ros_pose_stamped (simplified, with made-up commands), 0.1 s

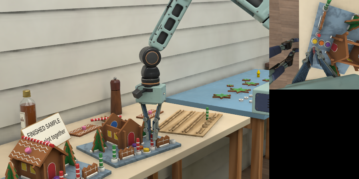R 433 247 68, -1 0 -100, 95 31 -1, 10. Base. Camera -417 1389 549, 61 -76 -22, -78 -62 -3
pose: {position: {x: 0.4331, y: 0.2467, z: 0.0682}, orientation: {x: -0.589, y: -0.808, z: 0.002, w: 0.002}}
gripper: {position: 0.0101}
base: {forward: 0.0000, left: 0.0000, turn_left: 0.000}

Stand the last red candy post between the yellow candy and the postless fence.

pose: {position: {x: 0.4332, y: 0.2467, z: 0.0672}, orientation: {x: -0.589, y: -0.808, z: 0.002, w: 0.002}}
gripper: {position: 0.0213}
base: {forward: 0.0001, left: 0.0000, turn_left: 0.000}
